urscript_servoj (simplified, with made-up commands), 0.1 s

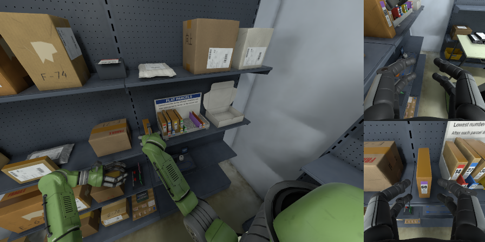R joints -21 -2 52 77 5 -83 131, 683 -51 1160, 87 0 -50, 1 -100 1, 55, tips 18 -35 146, 18 35 147, -18 36 146, -18 -36 146. L joints 18 13 31 64 119 -137 63, 565 120 1062, 10 -89 -44, -99 -11 0, 36, tips 18 26 147, 18 -26 146, -18 -26 146, -18 26 146. Torso joints 790. Base. Head -22 35. Camera 115 -31 1654, 76 -30 -58, -37 -93 0
right: servoj([-0.3600, -0.0365, 0.9155, 1.3483, 0.0904, -1.4496, 2.2792])
right: rq_move(144)
right: set_thumb([0.018, -0.035, 0.146])
right: set_index([0.018, 0.035, 0.147])
right: set_middle([-0.018, 0.036, 0.146])
right: set_ring([-0.018, -0.036, 0.146])
left: servoj([0.3070, 0.2198, 0.5417, 1.1239, 2.0778, -2.3942, 1.1063])
left: rq_move(181)
left: set_thumb([0.018, 0.026, 0.147])
left: set_index([0.018, -0.026, 0.146])
left: set_middle([-0.018, -0.026, 0.146])
left: set_ring([-0.018, 0.026, 0.146])
set_torso([0.790])
set_base([0.000, 0.000, 0.0000])
set_head([-0.3756, 0.6155])

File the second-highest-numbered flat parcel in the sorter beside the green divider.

right: servoj([-0.3388, 0.0516, 0.8503, 1.2545, 0.0619, -1.3551, 2.2624])
right: rq_move(143)
right: set_index([0.018, 0.036, 0.147])
left: servoj([0.3068, 0.2214, 0.5405, 1.1223, 2.0771, -2.3935, 1.1052])
set_base([0.000, 0.000, -0.0002])
